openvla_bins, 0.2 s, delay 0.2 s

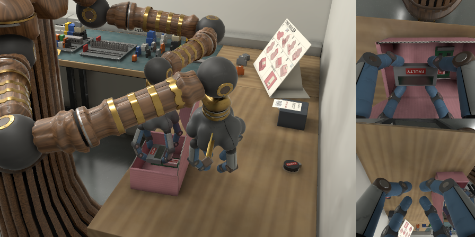R 92 103 1034, 5 65 76, -53 -62 58, 30, tips 0 -25 179, 25 0 179, 0 25 179, -25 0 179. L -67 108 1350, -3 87 49, -53 -43 73, 72, tips 0 47 178, 46 1 178, -1 -45 178, -45 0 178. Base. Camera 1707, 2 -87 -49

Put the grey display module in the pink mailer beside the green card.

128 128 128 128 128 128 38 128 128 128 128 128 128 128 128 128 128 128 128 127 146 138 128 128 128 75 128 128 128 128 128 128 128 128 128 128 128 128 128 128 128
